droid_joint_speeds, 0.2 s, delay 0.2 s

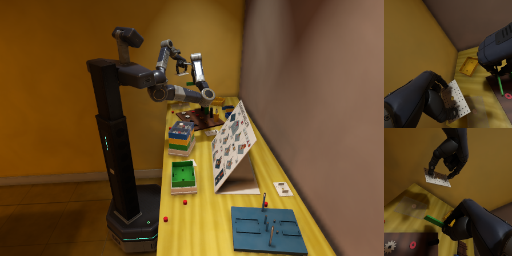R joints 30 79 -51 90 69 -87 8, 550 -82 243, 6 5 -100, 76 65 8, 0, tips 15 37 125, 17 51 125, 6 45 64, -10 42 58, -22 41 52. L joints -49 88 46 81 -58 -101 -26, 566 61 293, -1 0 -100, -99 15 1, 34, tips 14 -13 125, 15 -78 125, 6 -45 62, -10 -43 56, -22 -42 51. Torso joints 564. Base. Camera -799 -1278 795, 66 60 -46, 67 -75 -2

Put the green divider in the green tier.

[-0.02, 0.00, -0.01, -0.02, -0.01, 0.01, 0.00, 1.00, 0.000, 0.000, 0.000, 0.000, 0.000, 0.000, 0.000, 0.000, 0.000, 0.000, 0.000, 0.000, 0.000, 0.000, 0.000, 0.02, 0.00, 0.01, -0.01, 0.01, 0.01, 0.00, 0.81, 0.000, 0.000, 0.000, 0.000, 0.000, 0.000, 0.000, 0.000, 0.000, 0.000, 0.000, 0.000, 0.000, 0.000, 0.000, 0.000, -0.280, -0.116, 0.01]
